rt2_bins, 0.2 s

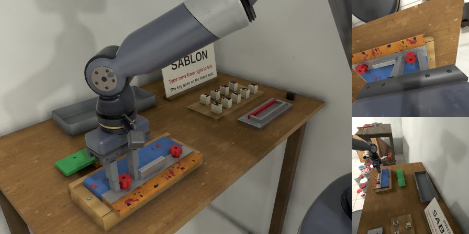R 449 325 73, 0 0 -100, -7 100 0, 36. Base. Camera 44 571 455, 64 -61 -47, -69 -72 -1

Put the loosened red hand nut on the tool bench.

0 128 128 128 128 126 37 171 128 128 128
